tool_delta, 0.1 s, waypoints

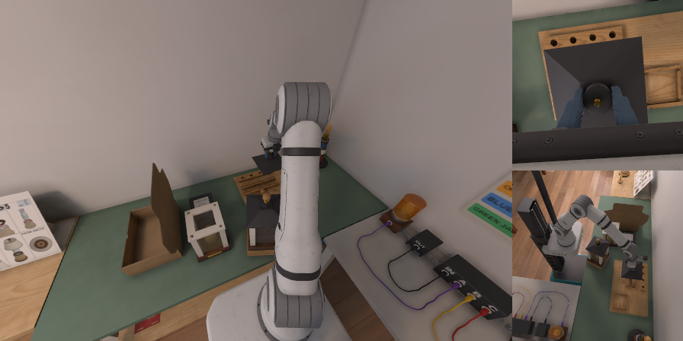R 75 532 711, -8 96 26, 94 -1 34, 35. Base. Camera 799, 0 67 74, 100 0 0

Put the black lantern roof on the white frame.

R470434466501500500465 B501500500
